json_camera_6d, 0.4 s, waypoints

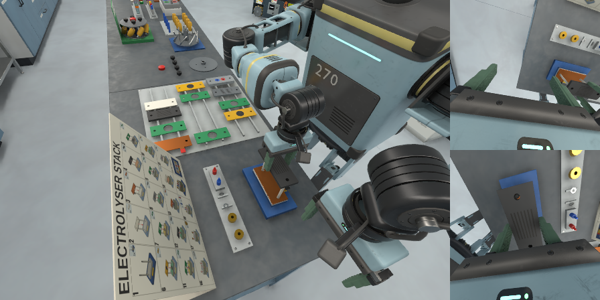R 152 39 603, -5 65 76, -94 23 -26, 55. L 188 174 381, -6 64 76, -36 -72 59, 110. Base. Camera 619, 6 -64 -76
{"right": {"position": [0.152, 0.039, 0.603], "rotation": [0.344, 0.726, -0.595, -0.937, 0.231, -0.261], "gripper": 0.055}, "left": {"position": [0.188, 0.174, 0.381], "rotation": [-0.931, 0.242, -0.273, -0.361, -0.725, 0.587], "gripper": 0.110}, "base": [0.000, 0.000, 0.000]}

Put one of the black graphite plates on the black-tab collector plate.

{"right": {"position": [0.150, 0.058, 0.627], "rotation": [0.345, 0.726, -0.595, -0.937, 0.230, -0.262], "gripper": 0.052}, "left": {"position": [0.188, 0.174, 0.381], "rotation": [-0.931, 0.242, -0.273, -0.361, -0.725, 0.587], "gripper": 0.110}, "base": [0.000, 0.000, 0.000]}
